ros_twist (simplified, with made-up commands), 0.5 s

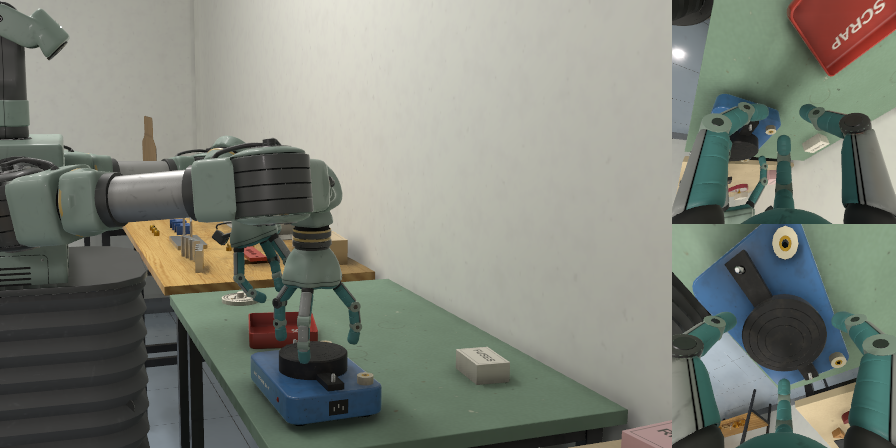R 466 -173 96, 1 0 -100, 55 -83 0, 118, tips 0 -66 146, 58 33 146, -58 34 147. L 454 26 134, 31 -15 -94, 42 91 0, 42, tips 0 29 146, 25 -14 147, -25 -15 147. Base. Camera 114 -1424 489, 29 94 -16, 96 -30 0

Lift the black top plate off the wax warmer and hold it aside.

right_twist: {linear: {x: 0.000, y: 0.001, z: -0.039}, angular: {x: 0.00, y: 0.00, z: 0.00}}
right_gripper: {position: 0.103}
right_thumb: {thumb_x: 0.000, thumb_y: 0.009, thumb_z: 0.000}
right_index: {index_x: -0.010, index_y: -0.005, index_z: 0.000}
right_middle: {middle_x: 0.012, middle_y: -0.007, middle_z: 0.000}
left_twist: {linear: {x: 0.000, y: 0.000, z: 0.000}, angular: {x: 0.00, y: 0.00, z: 0.00}}
left_gripper: {position: 0.042}
left_thumb: {thumb_x: 0.000, thumb_y: 0.000, thumb_z: 0.000}
left_index: {index_x: 0.000, index_y: 0.000, index_z: 0.000}
left_middle: {middle_x: 0.000, middle_y: 0.000, middle_z: 0.000}
cmd_vel: {linear: {x: 0.000, y: 0.000}, angular: {z: 0.000}}
